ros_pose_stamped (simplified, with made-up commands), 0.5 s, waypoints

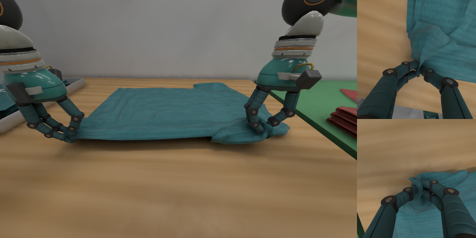R 378 -286 71, -16 6 -99, 39 92 -1, 1, tips 0 -3 145, 12 15 147, -12 15 146. L 492 190 56, 1 1 -100, -7 -100 -1, 0, tips 0 13 146, 12 -3 147, -12 -6 146. Base. Head -14 35. Camera 194 -21 260, 79 -20 -57, -24 -97 0
right_pose: {position: {x: 0.3783, y: -0.2859, z: 0.0706}, orientation: {x: -0.196, y: -0.977, z: -0.014, w: 0.085}}
right_gripper: {position: 0.0011}
right_thumb: {thumb_x: 0.0000, thumb_y: -0.0032, thumb_z: 0.1452}
right_index: {index_x: 0.0115, index_y: 0.0151, index_z: 0.1466}
right_middle: {middle_x: -0.0115, middle_y: 0.0150, middle_z: 0.1462}
left_pose: {position: {x: 0.4922, y: 0.1903, z: 0.0557}, orientation: {x: -0.999, y: 0.034, z: -0.003, w: 0.006}}
left_gripper: {position: 0.0005}
left_thumb: {thumb_x: 0.0000, thumb_y: 0.0129, thumb_z: 0.1458}
left_index: {index_x: 0.0115, index_y: -0.0031, index_z: 0.1471}
left_middle: {middle_x: -0.0115, middle_y: -0.0061, middle_z: 0.1464}
base: {forward: 0.0000, left: 0.0000, turn_left: 0.000}
head: {pan: -0.246, tilt: 0.612}

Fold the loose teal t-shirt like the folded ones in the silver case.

right_pose: {position: {x: 0.3266, y: -0.2708, z: 0.0612}, orientation: {x: -0.290, y: -0.957, z: 0.000, w: 0.013}}
right_gripper: {position: 0.0000}
right_thumb: {thumb_x: 0.0000, thumb_y: 0.0263, thumb_z: 0.1245}
right_index: {index_x: 0.0115, index_y: -0.0111, index_z: 0.1347}
right_middle: {middle_x: -0.0115, middle_y: -0.0097, middle_z: 0.1348}
left_pose: {position: {x: 0.4738, y: 0.1959, z: 0.0523}, orientation: {x: -0.997, y: -0.076, z: -0.002, w: 0.002}}
left_gripper: {position: 0.0000}
left_thumb: {thumb_x: 0.0000, thumb_y: -0.0195, thumb_z: 0.1260}
left_index: {index_x: 0.0115, index_y: 0.0218, index_z: 0.1323}
left_middle: {middle_x: -0.0115, middle_y: 0.0176, middle_z: 0.1329}
